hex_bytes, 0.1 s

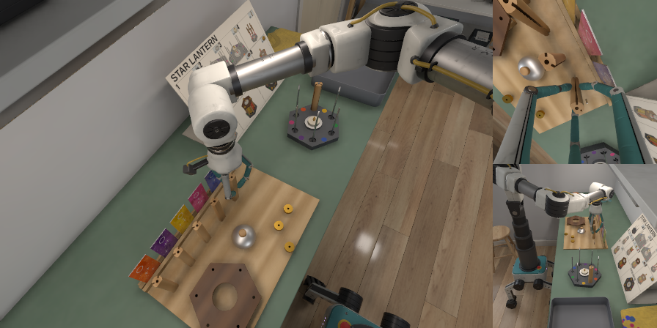R -88 634 316, 0 100 0, 2 0 100, 17, tips 0 -13 199, 13 9 200, -14 8 200. Base. Camera 706, -7 85 52, 100 8 0

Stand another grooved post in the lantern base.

8008007B3800800800FCD800800800800800800800800800800800800
